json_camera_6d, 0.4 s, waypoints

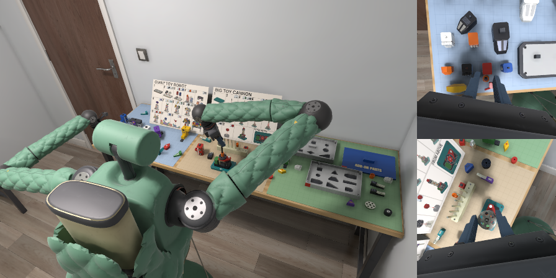R 68 12 1390, 49 63 61, 20 60 -78, 40. L -620 -10 1729, 32 55 77, 75 35 -56, 29. Camera 1058, -10 -78 -62
{"right": {"position": [0.068, 0.012, 1.390], "rotation": [0.849, -0.500, -0.169, 0.197, 0.597, -0.778], "gripper": 0.040}, "left": {"position": [-0.620, -0.010, 1.729], "rotation": [0.576, -0.760, 0.301, 0.752, 0.348, -0.560], "gripper": 0.029}}

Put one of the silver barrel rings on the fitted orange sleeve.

{"right": {"position": [0.069, 0.020, 1.396], "rotation": [0.849, -0.500, -0.168, 0.197, 0.597, -0.778], "gripper": 0.034}, "left": {"position": [-0.620, -0.010, 1.729], "rotation": [0.575, -0.761, 0.301, 0.752, 0.348, -0.560], "gripper": 0.029}}
